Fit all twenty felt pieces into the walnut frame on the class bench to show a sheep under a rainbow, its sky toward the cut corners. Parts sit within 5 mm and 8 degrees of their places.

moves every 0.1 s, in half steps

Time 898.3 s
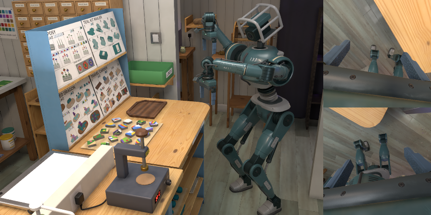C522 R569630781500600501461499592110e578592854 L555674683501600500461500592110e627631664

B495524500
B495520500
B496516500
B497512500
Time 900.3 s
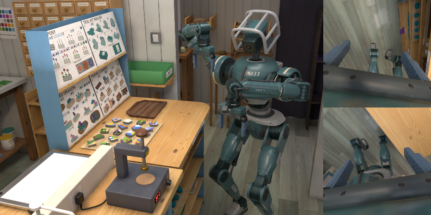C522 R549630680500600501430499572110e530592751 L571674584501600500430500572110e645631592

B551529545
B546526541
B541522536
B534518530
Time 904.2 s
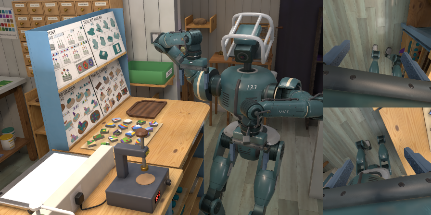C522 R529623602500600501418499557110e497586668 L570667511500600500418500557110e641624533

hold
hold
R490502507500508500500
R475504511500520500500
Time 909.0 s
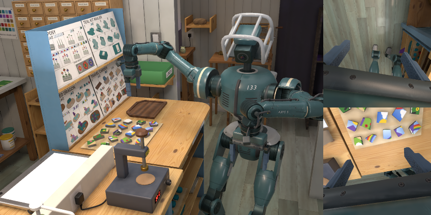C522 R455645657499600500533500594110e497607718 L570667511501600500418500557110e641625533

hold
hold
R498500508500492500500
R497500518500480498500
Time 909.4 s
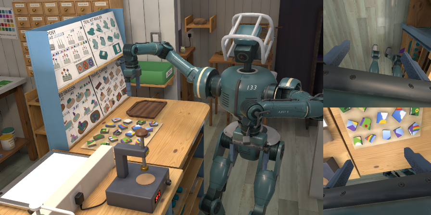C522 R455645658500600500529500596110e497607718 L570667511501600500418500557110e641625533

R494502534500462500500e511504517
R490502547500444500500e525492523
R491498559500430502500e527500527
R489498565500422502500e530502528
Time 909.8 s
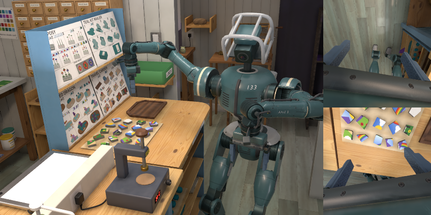C522 R453645669500600499485501599110e501608723 L570668511501600500418500557110e641625533

R488500567502420500500e529500526
R488500567502418500500e527500525
R490502567500418502500e531496522
R490500567500420502500e531496520
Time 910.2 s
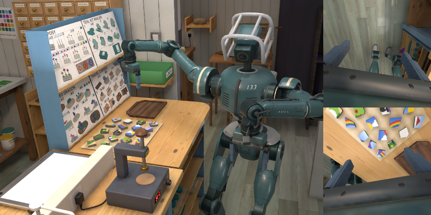C522 R451645684500600499431500573110e507608729 L570667511501600500418500557110e641624533

R489500563502426502500e527494513
R489500555502434500500e517500511
R492500538500452500500e507508510
R495500522500470500500
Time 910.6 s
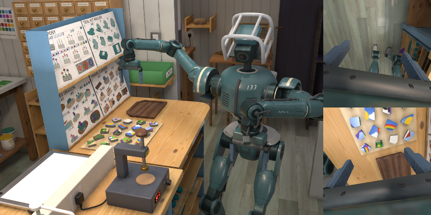C522 R449645694500600499407500538110e511608732 L570667511500600500418500557110e641624533

R499500510502486500500
hold
hold
R500500500
R500502500500500500460
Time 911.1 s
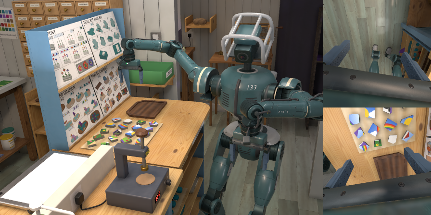C522 R449645695500600500406500534110e511609732 L570667511501600500418500557110e641625533

R496510494500496500460
R489522487500492500460
R481544473500484500460
R470564460500476502460
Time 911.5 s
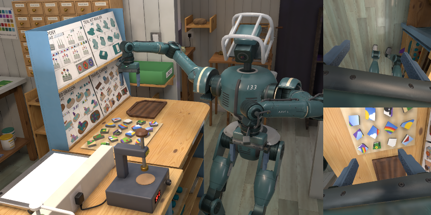C522 R447650692500600500404500528082e508611731 L570667511500600500418500557110e641625533

R463580450500470502500
R459588448500468500500
R459592444500466500500
R459588444500468502500
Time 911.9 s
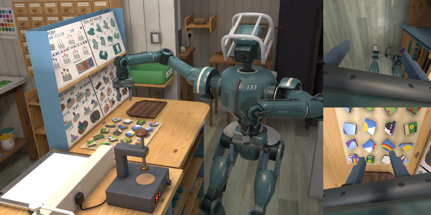C522 R438669681500600501400500504051e497620727 L570667511501600500418500557110e641625533

R459590444500466502500
R459590446500466500500
R457590446500468500500
R457588446500468502500
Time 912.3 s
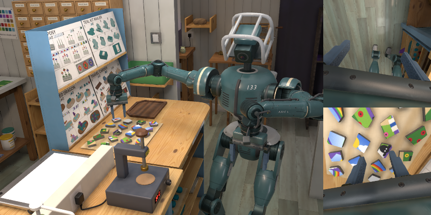C522 R429689669501600501402501479051e485636718 L570667511501600500418500557110e641625533

R461582450500470502500
R466570456500474502500
R476548467500480502500
R485528481500488502500
